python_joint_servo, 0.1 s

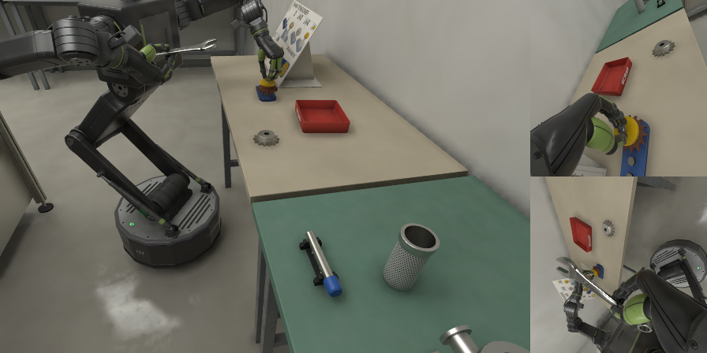R joints 84 99 -68 112 -26 76 -86, 330 -277 1103, -4 99 15, 31 15 -94, 1, tips 15 38 125, 24 54 126, 7 54 125, -10 43 55, -22 42 50. L joints 112 51 -107 122 73 -59 55, 457 132 934, -1 -1 -100, -92 39 0, 12, tips 15 -31 124, 25 -57 125, 6 -59 125, -10 -41 56, -22 -42 51. Torso joints 326. Base. Camera 793 -919 1325, -23 75 -61, 94 33 4
right.servo_j([1.462, 1.726, -1.189, 1.959, -0.448, 1.320, -1.505])
right.gripper.move(0.001)
right.move_thumb(0.015, 0.038, 0.125)
right.move_index(0.024, 0.054, 0.126)
right.move_middle(0.007, 0.054, 0.125)
right.move_ring(-0.010, 0.043, 0.055)
right.move_little(-0.022, 0.042, 0.050)
left.servo_j([1.952, 0.892, -1.859, 2.126, 1.273, -1.024, 0.962])
left.gripper.move(0.012)
left.move_thumb(0.015, -0.031, 0.124)
left.move_index(0.025, -0.057, 0.125)
left.move_middle(0.006, -0.059, 0.125)
left.move_ring(-0.010, -0.041, 0.056)
left.move_little(-0.022, -0.042, 0.051)
torso.move(0.326)
base.move(0.000, 0.000, 0.000)

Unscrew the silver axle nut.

right.servo_j([1.462, 1.727, -1.189, 1.959, -0.448, 1.319, -1.506])
right.gripper.move(0.000)
right.move_thumb(0.017, 0.051, 0.121)
right.move_index(0.021, 0.043, 0.122)
right.move_middle(0.007, 0.051, 0.123)
right.move_ring(-0.010, 0.043, 0.056)
right.move_little(-0.022, 0.042, 0.051)
left.servo_j([1.979, 0.759, -1.875, 2.157, 1.163, -1.297, 1.505])
left.gripper.move(0.000)
left.move_thumb(0.016, -0.042, 0.121)
left.move_index(0.023, -0.050, 0.123)
left.move_middle(0.006, -0.052, 0.122)
left.move_ring(-0.010, -0.042, 0.056)
